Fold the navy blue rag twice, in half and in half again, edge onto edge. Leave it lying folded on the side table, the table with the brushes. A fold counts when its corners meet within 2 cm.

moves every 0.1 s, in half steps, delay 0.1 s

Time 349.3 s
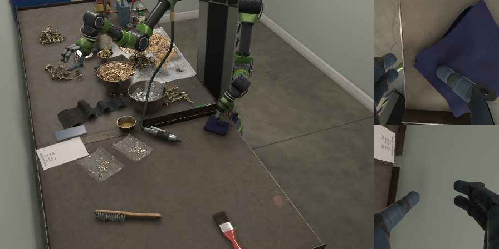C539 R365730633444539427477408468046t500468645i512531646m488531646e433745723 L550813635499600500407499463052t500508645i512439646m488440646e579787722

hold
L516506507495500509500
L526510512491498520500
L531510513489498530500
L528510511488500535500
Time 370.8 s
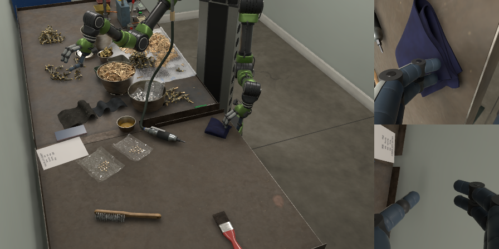C539 R365730633444539427477408468046t500468645i512531646m488531646e433745723 L553814630431567472562574525080t500593635i512497643m488495644e582787724

L500482500
L500478500
L500476502498500502500
L503472504499500504500
L507470503497500507500
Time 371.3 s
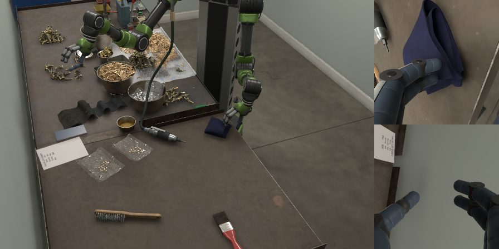C539 R365730633444539427477408468046t500468645i512531646m488531646e433745723 L553810630431566472561575525080t500593635i512497643m488495644e582787723

L509468505495500509500
L511468506495500509500
L516470507496500511500
L516470507496500511500
L519472507496500511500
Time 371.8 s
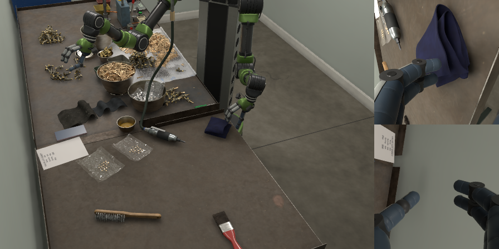C539 R365730633444539427477408468046t500468645i512531646m488531646e433745723 L555803631426561470556579523080t500593635i512497643m488495644e583787724

L518474509496500511500
L518476509496500511500
L516480509495500509500
L511486506
hold
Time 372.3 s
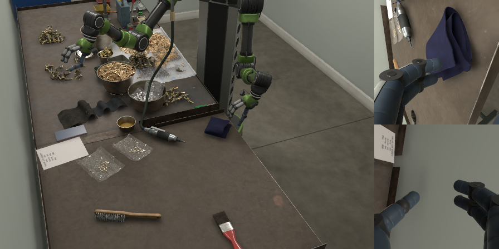C539 R365730633444539427477408468046t500468645i512531646m488531646e433745723 L559798632422554468550584520080t500593635i512497643m488495644e584788725

hold
hold
L496496503495510493500t500475511i500459504m500461503
L489496506487522484500t500453511
L481494505479538475500t500458507
L477496506474548470500i500485499
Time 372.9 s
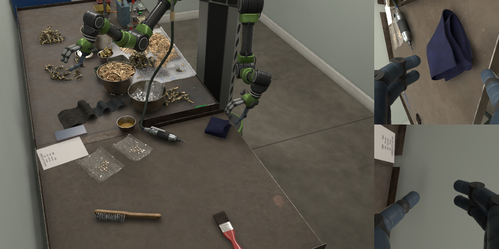C539 R365730633444539427477408468046t500468645i512531646m488531646e433745723 L558797633423557472556582512079t500560647i512465648m488464648e584788725

L476496504474554466500i500494499m500495499
L478498504473556462500
L482500503475556460500t500499500
L487502504477556459500
L492502503479556459500
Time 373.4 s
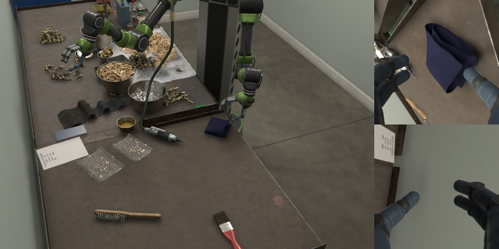C539 R365730633444539427477408468046t500468645i512531646m488531646e433745723 L553798634433573490572562470073t500546646i512456647m488456647e582787721

L494502501480556457500
L498500500482556454500
L502500498482556454500
L506500497484554454500
L509498492484554452500
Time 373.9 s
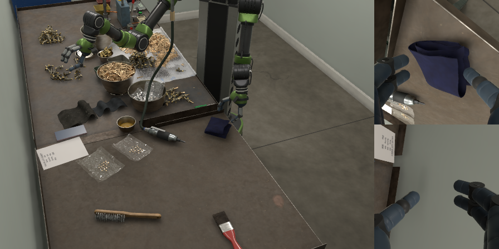C539 R365730633444539427477408468046t500468645i512531646m488531646e433745723 L553799634459591502567531432073t500546646i512455646m488456647e578786718

L511494492485552452500
L510490490487548451500
L510490490490540457500
L509490492492532467500
L508492497495520481500
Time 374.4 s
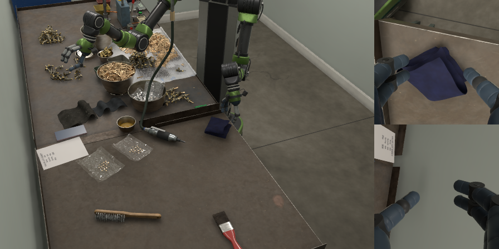C539 R365730633444539427477408468046t500468645i512531646m488531646e433745723 L556798631494600501543504410073t500546646i512455646m488456647e574785717

L504496499
hold
hold
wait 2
Lt500489500i500495500m500495500
hold
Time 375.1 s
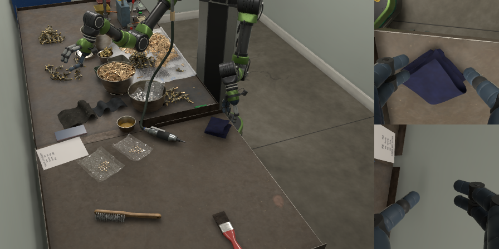C539 R365730633444539427477408468046t500468645i512531646m488531646e433745723 L556797631500600500538500407073t500545646i512455646m488456647e574786718

Lt500490500
Lt500491500
Lt500492500
Lt500492500
hold
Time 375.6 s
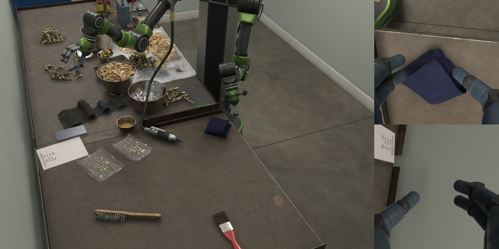C539 R365730633444539427477408468046t500468645i512531646m488531646e433745723 L556797631500600500538500407061t500529646i512451647m488451647e574786718

hold
hold
hold
L503496491509502505500
L503492481518504511500
L503488471527504518500
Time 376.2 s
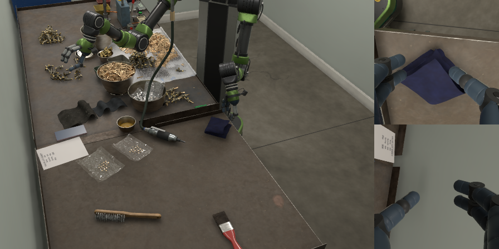C539 R365730633444539427477408468046t500468645i512531646m488531646e433745723 L556797631499600501537501407057t500525646i512451647m488451647e574785717

L502486465532506523500
L504484463533506525500
L504482463533506525500
L504482465533506525500
L502484467535508524500
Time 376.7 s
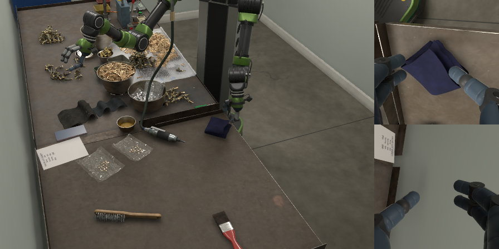C539 R365730633444539427477408468046t500468645i512531646m488531646e433745723 L556794624484596524531528409057t500525646i512451647m488451647e574779700

L505492471533508525500
L506500477529510527500
L509506482526512530500
L510510488524512532500
L510514490524512532500
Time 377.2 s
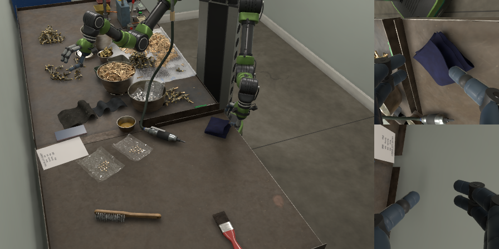C539 R365730633444539427477408468046t500468645i512531646m488531646e433745723 L557793618469582549516555418057t500525646i512451647m488451647e578770686

L508516490524512532500
L508516488524512530500
L508516490522512531500
L507524495521512529500
L504534501519510527500
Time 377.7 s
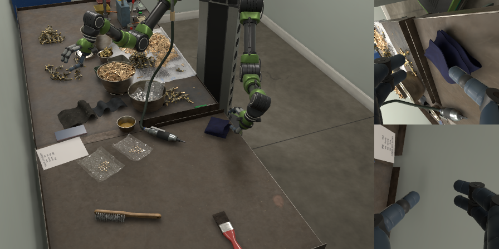C539 R365730633444539427477408468046t500468645i512531646m488531646e433745723 L558796615458562566493571429057t500525646i512451647m488451647e583762677

L499540508513506518500
L498540513
L498528511
hold
L499502504
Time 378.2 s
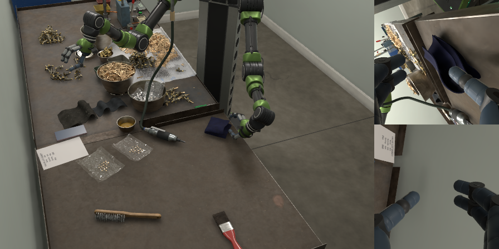C539 R365730633444539427477408468046t500468645i512531646m488531646e433745723 L558804617454550574481575437057t500525646i512451647m488451647e585758673

hold
hold
L496500511
L494500521
L489500528
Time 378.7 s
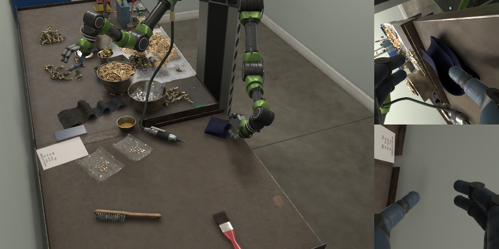C539 R365730633444539427477408468046t500468645i512531646m488531646e433745723 L558804617454550573481575437057t500525646i512451647m488451647e585759674

L489500530
L487500529
L487500529
L487500529
L487500531
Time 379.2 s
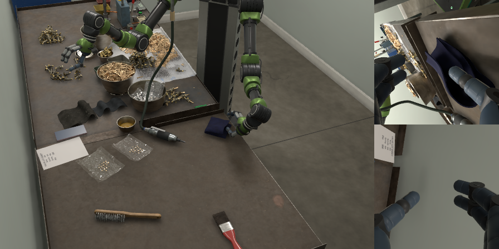C539 R365730633444539427477408468046t500468645i512531646m488531646e433745723 L555805623454550573481575437057t500525646i512451647m488451647e583765680

L489500530
L489498530
L489496528
L490496526
L495496517
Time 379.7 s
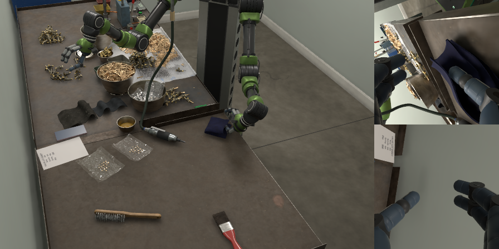C539 R365730633444539427477408468046t500468645i512531646m488531646e433745723 L553805629454550573481575437057t500525646i512451647m488451647e582770686

L498498511
hold
hold
hold
L501496494
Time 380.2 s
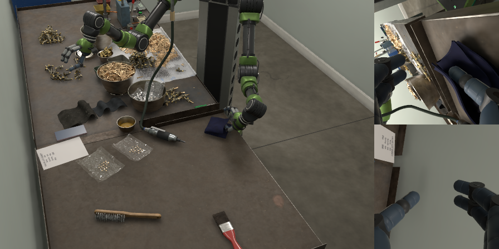C539 R365730633444539427477408468046t500468645i512531646m488531646e433745723 L552805631454550573481575437057t500525646i512451647m488451647e582771688

L504496489
L504496489
hold
hold
hold
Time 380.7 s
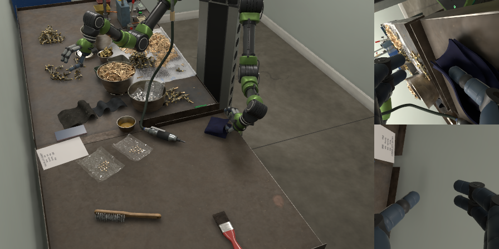C539 R365730633444539427477408468046t500468645i512531646m488531646e433745723 L552804629454550573481575437057t500525646i512451647m488451647e582770686

Li500508500m500508500
hold
Li500504502m500504502
Li500503502m500503502
Li500503502m500504502
Li500505501m500506501
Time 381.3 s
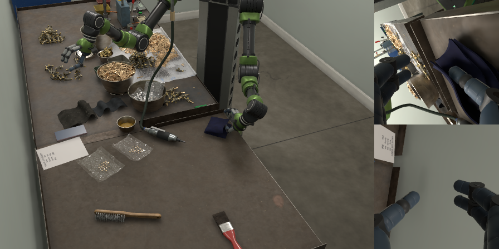C539 R365730633444539427477408468046t500468645i512531646m488531646e433745723 L552804629454550573481575437051t500525646i512457648m488458649e582770686

Li500506501m500507501
Li500506500m500507500
Li500506500m500507500
Li500506500m500507500
Li500506500m500506500
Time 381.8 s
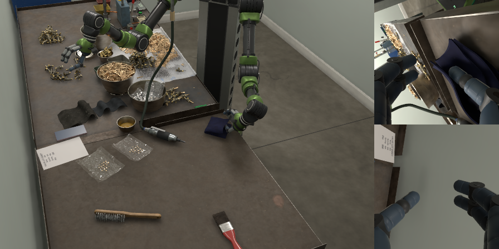C539 R365730633444539427477408468046t500468645i512531646m488531646e433745723 L552804629454550573481575437042t500525646i512466649m488468649e582770686

Li500506500m500506500
Li500506500m500506500
Li500506500m500506500
L500498500507500505500i500506500m500507499
L501498496512500508500i500506500m500507499
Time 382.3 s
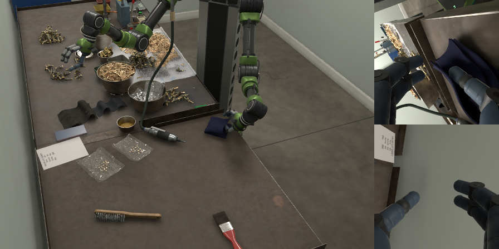C539 R365730633444539427477408468046t500468645i512531646m488531646e433745723 L552804629454550573481575437033t500525646i512474649m488477649e582770686

L503498493516500511500i500506500m500507499
L503498493518500511500i500506499m500506499
Li500507499m500506499
L500496500i500507499m500506499
L500496502500500502500i500506499m500506499
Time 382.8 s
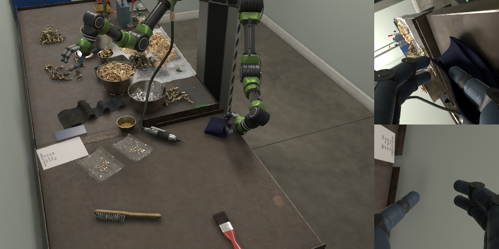C539 R365730633444539427477408468046t500468645i512531646m488531646e433745723 L552804628451538578476580446023t500525646i512484648m488486648e583766681

Li500506499
Li500505499
hold
Li500508497m500508497
Li500508497
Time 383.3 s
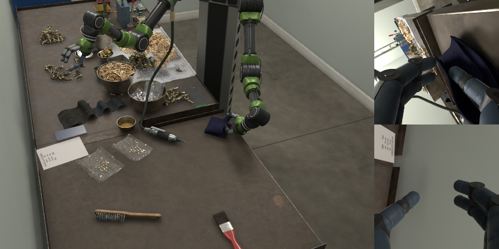C539 R365730633444539427477408468046t500468645i512531646m488531646e433745723 L552804628451538578475580446017t500525646i512491647m488492647e583765681

Li500508497m500508497
Li500508496m500508496
Li500508496m500507496
Lm500506497
Li500505497m500504497
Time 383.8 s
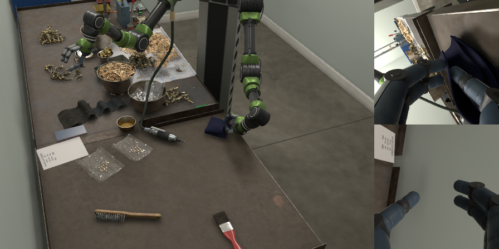C539 R365730633444539427477408468046t500468645i512531646m488531646e433745723 L552804628451538578475580446005t500525646i512504641m488504641e583766681

hold
Li500502498m500502498
Li500502498m500502498
Lm500502498
Li500501498m500502498
Li500501498m500502498
Li500501498m500501498
Li500502498m500501498
Li500502498m500501498
Li500502498m500501498
Li500501498m500501498
Li500501498m500501498
Li500501498m500501498
Li500501498m500501498
Li500501498m500501498
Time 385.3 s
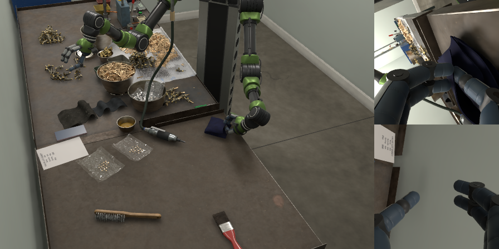C539 R365730633444539427477408468046t500468645i512531646m488531646e433745723 L552804628451538578475580446000t500525646i512512632m488512631e583766681

Li500501498m500501498
Li500501498m500501498
Li500501498m500501498
Li500501498m500501498
Li500501498m500501498
Li500501498m500501498
Lt500495501i500494505m500494505
Li500494505m500494505
Lt500495501i500494505m500494505
Lt500493499i500494504m500494504
Lt500492499i500495504m500495504
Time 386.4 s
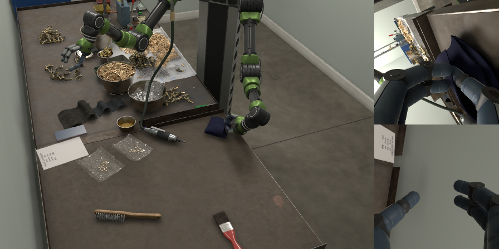C539 R365730633444539427477408468046t500468645i512531646m488531646e433745723 L552804628451538578475580446000t500521647i512509633m488509632e583766681

Lt500492499
Lt500493499i500497503m500498503
Lt500492498m500498502
Lt500491497i500498502m500498502
Li500499502m500498502
Li500499502
Lt500493498
Li500499502m500499502
hold
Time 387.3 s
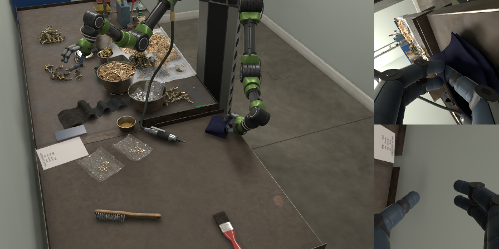C539 R365730633444539427477408468046t500468645i512531646m488531646e433745723 L552804628451538578475580446000t500512647i512501639m488502638e583766681

L498500502i500499502
L496504503i500499502m500499502
L496506503i500499502
L496506503
L496506503m500499502
L494506503
L496506503m500499502
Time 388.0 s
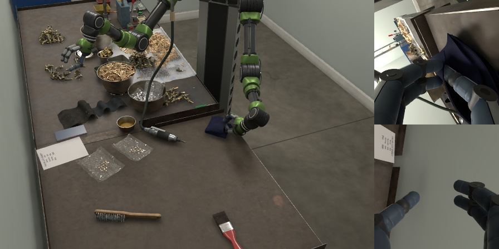C539 R365730633444539427477408468046t500468645i512531646m488531646e433745723 L552805628451538578475580446000t500511647i512499642m488501639e583766681

Lm500499502
Lm500499502
hold
L500498502
hold
Lt500504499i500494503m500493503
Li500494502m500494502
Lt500504499i500494502m500494502
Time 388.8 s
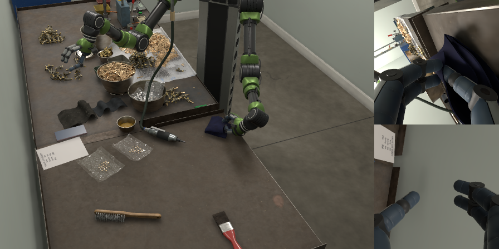C539 R365730633444539427477408468046t500468645i512531646m488531646e433745723 L551806628451538578475580446000t500512646i512498642m488498642e583766681

Lt500504500i500495501m500495501
Li500495501m500494501
Li500495501m500494501
Li500495501m500494501
Li500495501m500494501
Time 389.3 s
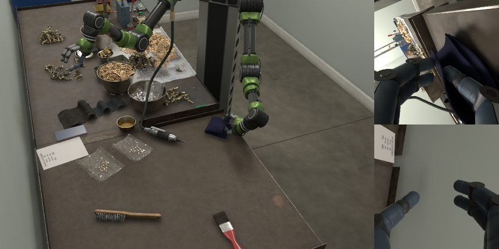C539 R365730633444539427477408468046t500468645i512531646m488531646e433745723 L551806628451538578475580446011t500517646i512489645m488489645e583766681

Li500495501m500494501
Li500495501m500494501
Li500495501m500494501
Li500495501m500494501
Li500495500m500494500
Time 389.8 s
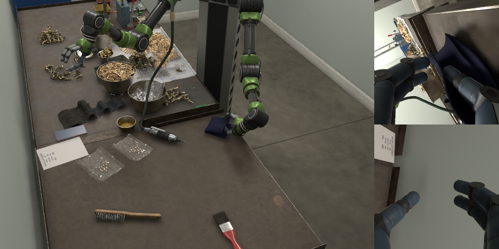C539 R365730633444539427477408468046t500468645i512531646m488531646e433745723 L551806628451538578475580446019t500517646i512482646m488480646e583766681

Li500495500m500494500
Li500495500m500494500
Li500495500m500494500
Li500495500
Li500494500
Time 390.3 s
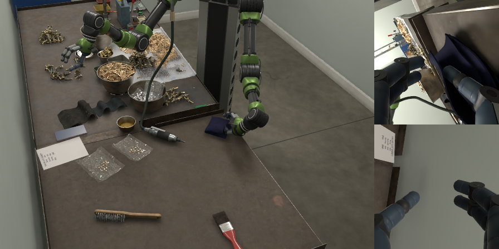C539 R365730633444539427477408468046t500468645i512531646m488531646e433745723 L551806628451538578475580446027t500517646i512475647m488471646e583766681

hold
hold
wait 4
Lt500498500i500503501m500503501
Li500508499m500507499
Lt500499500m500508499
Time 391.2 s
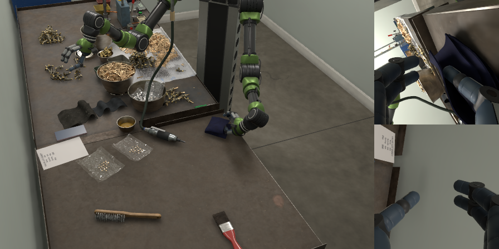C539 R365730633444539427477408468046t500468645i512531646m488531646e433745723 L551806628451538578475580446031t500517646i512469647m488469647e583766681

Li500508498m500508498
Li500507499m500507499
Li500506499m500506499
Li500506499m500506499
Li500506499m500506499
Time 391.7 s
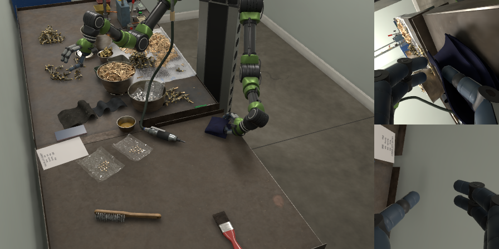C539 R365730633444539427477408468046t500468645i512531646m488531646e433745723 L551806628451538578475580446018t500516646i512481645m488480645e583766681

Li500506499m500506499
Li500506499m500505499
Li500506499m500505499
Li500506499m500505499
Li500506499m500505499
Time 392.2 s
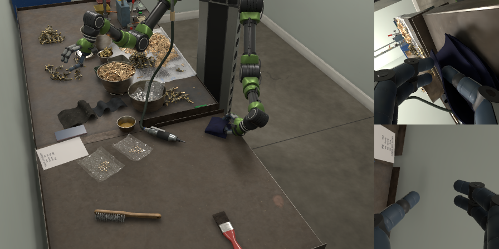C539 R365730633444539427477408468046t500468645i512531646m488531646e433745723 L551806628451538578475580446010t500516646i512489644m488488644e583766681

Li500506498m500505499
L498498502500496500500i500506498m500505499
L499498504498490498500i500506498m500505499
L499498504498486498500m500506498
L499498504498482498500m500505498
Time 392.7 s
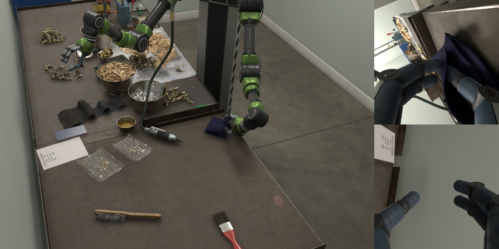C539 R365730633444539427477408468046t500468645i512531646m488531646e433745723 L551806628449538577477580445002t500516646i512498641m488496642e583766681

L497498505498482498500
L497498505497480496500
L497498505498484498500
hold
hold
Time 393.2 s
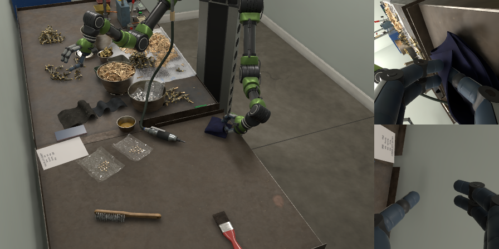C539 R365730633444539427477408468046t500468645i512531646m488531646e433745723 L550806628440541569486579441000t500516646i512500641m488500640e584771687

hold
Lt500493499
Lt500491498
Lt500491497
Lt500490496
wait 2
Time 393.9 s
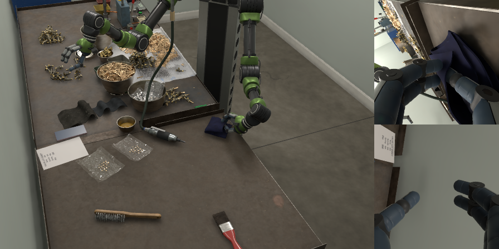C539 R365730633444539427477408468046t500468645i512531646m488531646e433745723 L550806628439540568487579441000t500511645i512498641m488498641e584771688

Lt500491496
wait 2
L502496502494502503500
L503494504489502508500
L503492504486502511500
L503492504484504513500
L503492504484504513500
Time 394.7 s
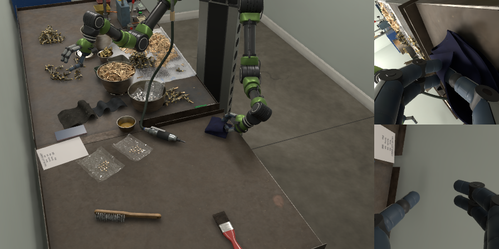C539 R365730633444539427477408468046t500468645i512531646m488531646e433745723 L550805629438542566482575436000t500511645i512498641m488498641e585772689

L503496504484504513500
L501496504486504513500
L500498502486506513500
L500498502486506513500
L503498504486506513500
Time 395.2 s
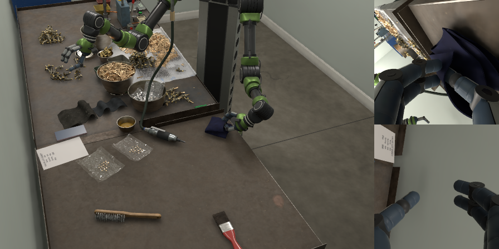C539 R365730633444539427477408468046t500468645i512531646m488531646e433745723 L550805629436543564473565429000t500511645i512498641m488498641e586774692

L503498504486506513500
L503498504486506513500
L500498502486506513500t500491497
L500498502486504513500
L500498502
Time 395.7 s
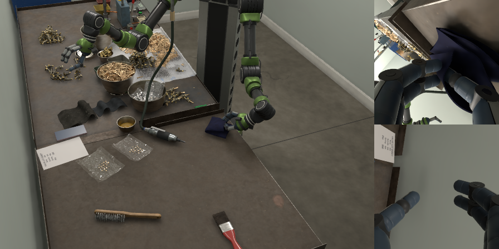C539 R365730633444539427477408468046t500468645i512531646m488531646e433745723 L551805629435544562464554424000t500511645i512498642m488498641e586775694

Lt500490496
L500498502498500500500
hold
Lt500490496
Lt500505500i500492504m500493504
Li500493502m500493503
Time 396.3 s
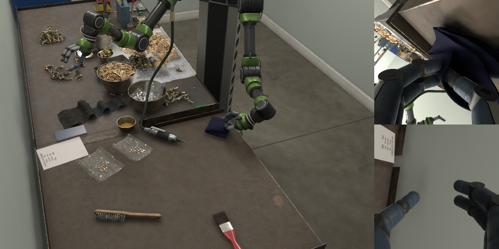C539 R365730633444539427477408468046t500468645i512531646m488531646e433745723 L551805629434544561462551422000t500510645i512497642m488498641e587776695

Lt500505500i500494502m500493503
Lt500504500i500495501m500494501
Li500494501m500494501
Li500494501m500494501
Li500494501m500494501
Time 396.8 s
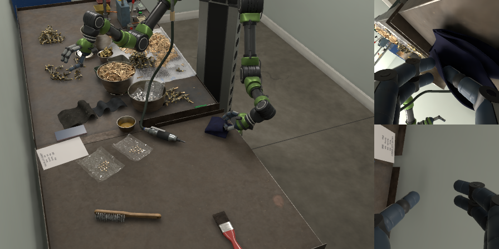C539 R365730633444539427477408468046t500468645i512531646m488531646e433745723 L551805629434544561462551422011t500516645i512488645m488488645e587776695

Li500494501m500494501
Li500494501m500494501
Li500494501m500494501
Li500494501m500494501
Li500494500m500494500
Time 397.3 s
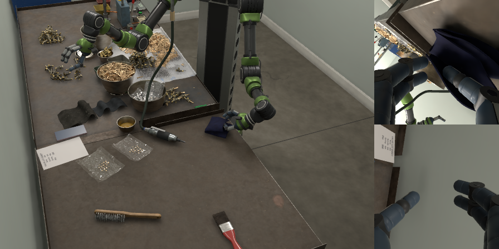C539 R365730633444539427477408468046t500468645i512531646m488531646e433745723 L551805629434544561462551422020t500517645i512480646m488480646e587776695

Li500494500m500494500
Li500494500m500494500
Li500494500m500494500
L502500502502500498500i500494500m500494500
L502502500507500495500i500495500m500495500
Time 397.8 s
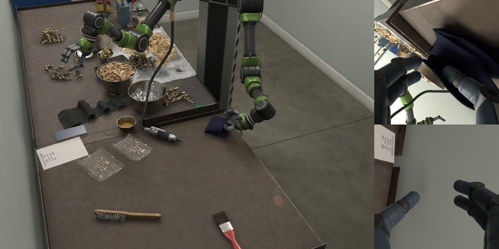C539 R365730633444539427477408468046t500468645i512531646m488531646e433745723 L551805629434544561462551422029t500517645i512471647m488471647e587776695

L502502498512498490500
L500502498514496487500i500498500m500498500
L500502498510498490500
L500500500
L500498502
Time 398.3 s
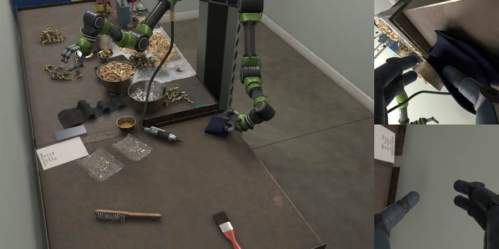C539 R365730633444539427477408468046t500468645i512531646m488531646e433745723 L551805628436544563467559426034t500517645i512466647m488466646e586775693

hold
L500500502502500500500
L502502500507498495500
L504504497512496490500
L503506495516494487500
